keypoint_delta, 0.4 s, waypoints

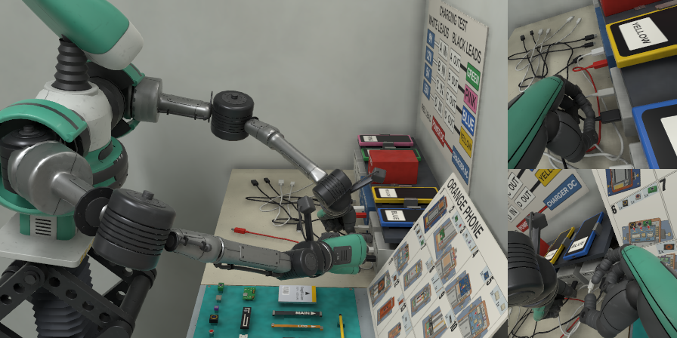R 171 598 1145, 3 29 96, 100 3 -4, 6, tips 17 31 106, 18 62 108, 6 43 74, -10 40 66, -21 39 60. L 216 677 1287, 36 93 6, 15 1 -99, 0, tips 14 -45 107, 19 -56 108, 6 -45 63, -10 -43 55, -23 -42 50. Base. Camera 714, -1 36 93, 100 2 0

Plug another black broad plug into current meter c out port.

R502501500495500500504500500i500500500m500500501r500499500l500500500 L503500501503498500503499500t506481485i504520486m500500500r500499500l501501501 B500500500
